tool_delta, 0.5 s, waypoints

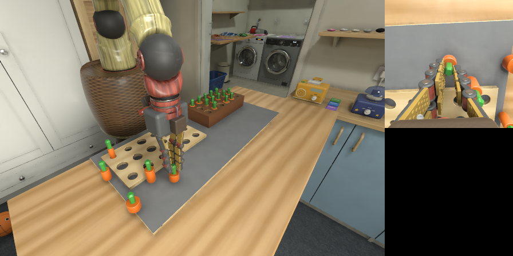R -61 345 342, 0 100 0, -68 -1 -73, 14. Camera 419, -1 55 83, 100 2 0

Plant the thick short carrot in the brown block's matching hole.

R473437451501500500486
